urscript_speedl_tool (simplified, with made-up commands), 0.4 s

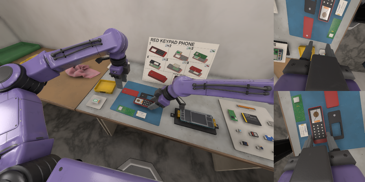R 87 455 312, -47 87 18, 36 0 93, 47. L -79 355 374, 0 100 0, -30 0 -96, 45. Base. Head 11 48. Camera 504, 0 75 67, 100 0 0

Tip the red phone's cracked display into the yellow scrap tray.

right: speedl(in_tool([-0.038, 0.023, -0.202, 0.01, 0.00, -0.02]), a=5)
right: rq_move(153)
left: speedl(in_tool([0.000, 0.000, 0.000, 0.00, 0.00, 0.00]), a=5)
left: rq_move(134)
set_base([0.000, 0.000, 0.000])
set_head([0.00, 0.00])
